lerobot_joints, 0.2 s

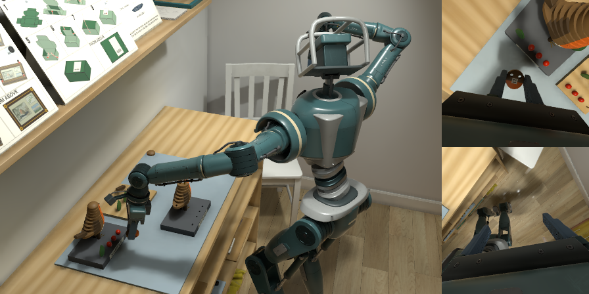R joints 4 123 30 119 -45 99 -139, 287 -302 1187, 0 0 -100, 0 -100 0, 110. L joints 53 120 -77 84 -75 61 26, 182 737 959, 10 19 -98, 87 -49 0, 35. Torso joints 383. Base. Camera -827 1312 1979, 62 -58 -53, -68 -74 2
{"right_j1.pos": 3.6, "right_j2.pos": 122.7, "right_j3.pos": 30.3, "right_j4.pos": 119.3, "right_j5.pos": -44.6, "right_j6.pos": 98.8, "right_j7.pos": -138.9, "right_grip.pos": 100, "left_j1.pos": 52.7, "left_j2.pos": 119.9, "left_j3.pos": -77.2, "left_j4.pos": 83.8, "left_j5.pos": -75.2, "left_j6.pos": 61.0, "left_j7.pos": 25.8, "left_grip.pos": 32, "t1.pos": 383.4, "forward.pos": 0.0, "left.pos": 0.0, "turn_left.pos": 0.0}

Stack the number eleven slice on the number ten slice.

{"right_j1.pos": 3.7, "right_j2.pos": 122.7, "right_j3.pos": 30.3, "right_j4.pos": 119.3, "right_j5.pos": -44.5, "right_j6.pos": 98.8, "right_j7.pos": -138.9, "right_grip.pos": 100, "left_j1.pos": 47.2, "left_j2.pos": 125.3, "left_j3.pos": -68.6, "left_j4.pos": 97.9, "left_j5.pos": -78.6, "left_j6.pos": 65.3, "left_j7.pos": 54.8, "left_grip.pos": 23, "t1.pos": 383.4, "forward.pos": 0.1, "left.pos": 0.0, "turn_left.pos": 0.0}
